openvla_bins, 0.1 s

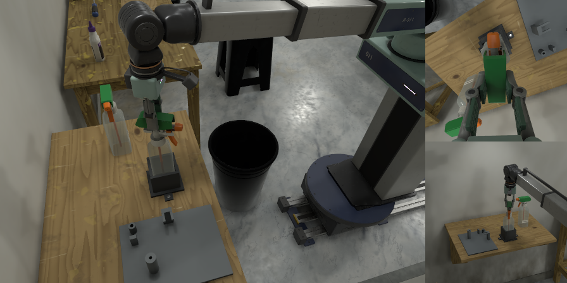R -136 -54 740, -2 70 72, -15 71 -69, 26. Camera 1543, 1 -69 -72

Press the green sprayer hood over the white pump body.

128 130 130 128 128 128 3
